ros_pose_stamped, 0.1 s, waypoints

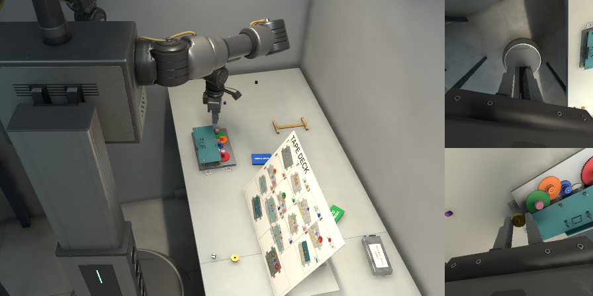R 402 -379 74, 1 0 -100, -99 11 -1, 24. L 371 5 314, 0 0 -100, -34 -94 0, 19. Base. Camera -882 -363 1231, 70 -2 -72, -3 -100 1
right_pose: {position: {x: 0.4023, y: -0.3795, z: 0.0744}, orientation: {x: -0.668, y: 0.744, z: -0.003, w: 0.001}}
right_gripper: {position: 0.0236}
left_pose: {position: {x: 0.3711, y: 0.0049, z: 0.3144}, orientation: {x: -0.985, y: 0.172, z: 0.002, w: 0.001}}
left_gripper: {position: 0.0186}
base: {forward: 0.0000, left: 0.0000, turn_left: 0.000}

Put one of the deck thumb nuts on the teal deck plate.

right_pose: {position: {x: 0.3770, y: -0.3195, z: 0.0754}, orientation: {x: -0.796, y: 0.605, z: 0.001, w: 0.002}}
right_gripper: {position: 0.0004}
left_pose: {position: {x: 0.3715, y: 0.0045, z: 0.3147}, orientation: {x: -0.984, y: 0.175, z: 0.003, w: 0.001}}
left_gripper: {position: 0.0196}
base: {forward: 0.0006, left: 0.0000, turn_left: 0.000}
